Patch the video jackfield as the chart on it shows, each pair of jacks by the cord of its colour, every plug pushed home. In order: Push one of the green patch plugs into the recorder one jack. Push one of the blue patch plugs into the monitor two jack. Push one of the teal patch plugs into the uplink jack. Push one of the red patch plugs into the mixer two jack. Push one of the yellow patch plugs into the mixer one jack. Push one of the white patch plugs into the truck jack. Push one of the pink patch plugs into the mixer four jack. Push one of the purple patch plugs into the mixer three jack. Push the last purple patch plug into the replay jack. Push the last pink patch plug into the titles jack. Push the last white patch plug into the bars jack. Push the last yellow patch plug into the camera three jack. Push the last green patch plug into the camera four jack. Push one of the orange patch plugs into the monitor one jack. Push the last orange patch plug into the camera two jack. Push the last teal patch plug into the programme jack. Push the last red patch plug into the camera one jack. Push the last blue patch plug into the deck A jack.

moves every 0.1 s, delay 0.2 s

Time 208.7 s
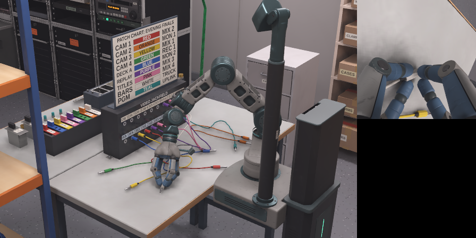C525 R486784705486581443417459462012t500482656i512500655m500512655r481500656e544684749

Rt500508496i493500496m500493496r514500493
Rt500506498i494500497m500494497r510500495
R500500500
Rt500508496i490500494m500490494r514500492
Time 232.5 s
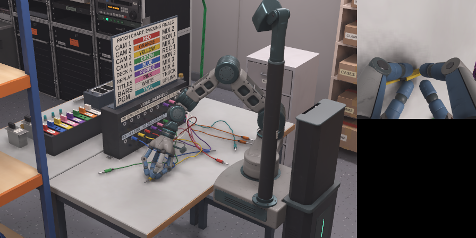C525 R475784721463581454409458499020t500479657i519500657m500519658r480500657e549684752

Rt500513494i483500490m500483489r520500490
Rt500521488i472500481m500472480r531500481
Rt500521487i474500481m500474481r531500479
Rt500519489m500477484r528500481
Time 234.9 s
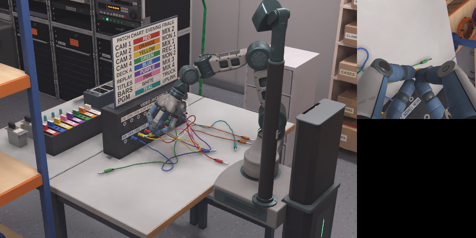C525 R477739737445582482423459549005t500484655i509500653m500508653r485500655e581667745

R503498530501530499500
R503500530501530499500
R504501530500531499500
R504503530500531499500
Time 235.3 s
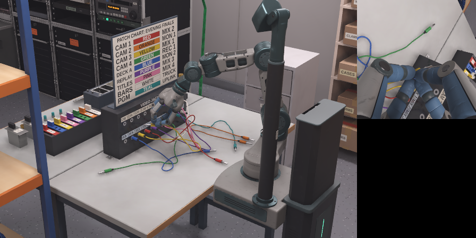C525 R478737750444583506451460577004t500484655i509500653m500508652r486500655e585666743

R502505530500530499500
R498508530501527499500
R492511529501523499500
R485515526501515499500
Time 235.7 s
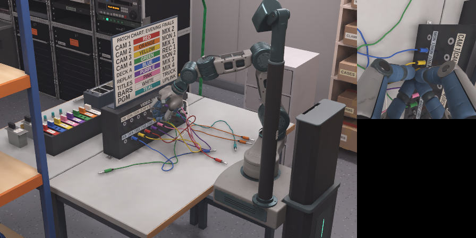C525 R479739763452583528487462591004t500484655i509500653m500508652r486500655e579667742

R481517521501507499500
R484514515
R489509509
R494505504t500516491i480500486m500481487r525500483
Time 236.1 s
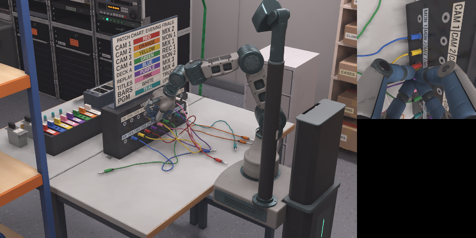C525 R473745773458584535500461592004t500484655i509500653m500508652r486500655e568670744

Rt500511495i487500492m500488493r517500490
R500500500t500506497i494500496m500494497r511500494
hold
R500500500i493500496
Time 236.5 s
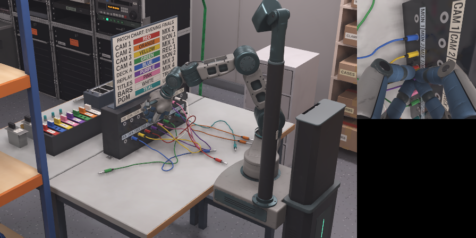C525 R471746774458584535500461592005t500484655i510500653m500509653r485500655e566671744

R497500502499501500500
R494499504499502500500
R493500505
R493500505500501500500
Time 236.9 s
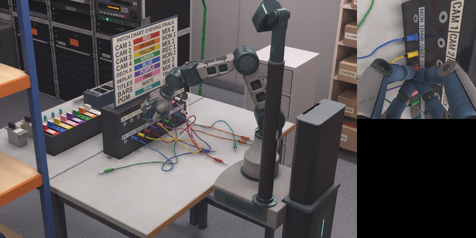C525 R470746775458584535501462592006t500484655i511500654m500509653r485500655e565671744

R494499504
R495500504
R496500503
R496500503e497504500
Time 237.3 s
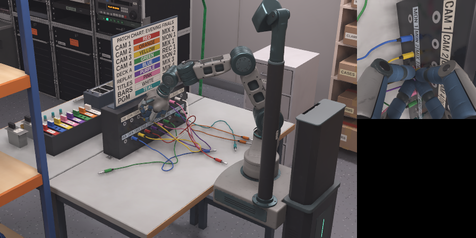C525 R468746777459584535502462592006t500484655i511500654m500509653r485500655e562672745

R497500503e497504500
R498500502e498503500
hold
hold
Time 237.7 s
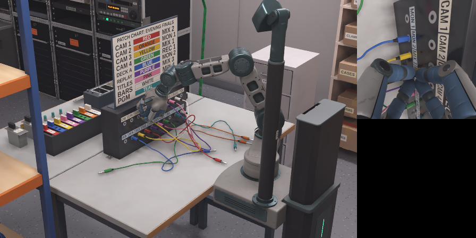C525 R466746778459584535502462592006t500484655i511500654m500509653r485500655e561673745

R500499500
hold
hold
R498500501
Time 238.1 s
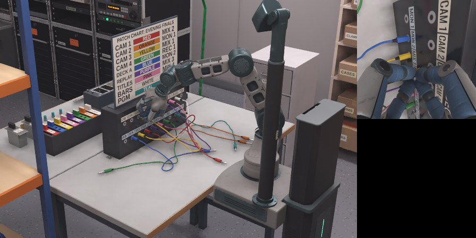C525 R466746778459584536502462592006t500484655i511500654m500509653r485500655e561673745

R497500503
R496500503501500502500
R496500503503500504500
R496500503505500505500t500508496i490500495m500492495r513500493
R496500504505500507500t500510495i487500493m500488493r516500491
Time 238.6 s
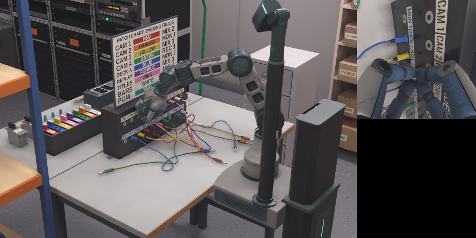C525 R465746779457582537503460592006t500484655i511500654m500509653r485500655e560673745

R496500504506500508500t500512493i484500490m500485490r519500488
R495500504506500508500t500514492i481500488m500482488r522500486
R494501504506500507500t500517490i479500485m500480485r525500483
R495501504505500507500t500519489i476500482m500477483r528500480
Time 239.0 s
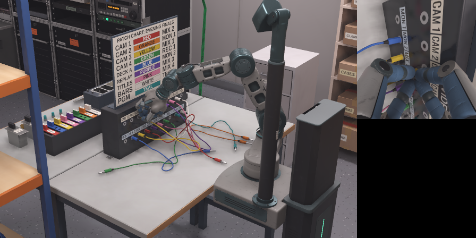C525 R463746780449575543507454588005t500484655i510500653m500508653r485500655e562673744

R494501506i476500483
R492501507
R490501508i477500483m500478484
R490501508
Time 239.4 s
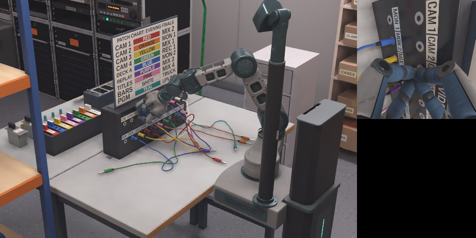C525 R463746780445570545509451587005t500484655i509500653m500508652r485500655e563674743

R491501508
R491501507502501503500
hold
R495501504
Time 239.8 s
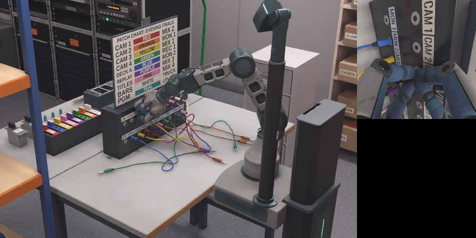C525 R461746782445570545509451587005t500484655i509500653m500508652r485500655e561674744

hold
hold
R495501504502500502500
R495501504504500505500
R495501504505500506500
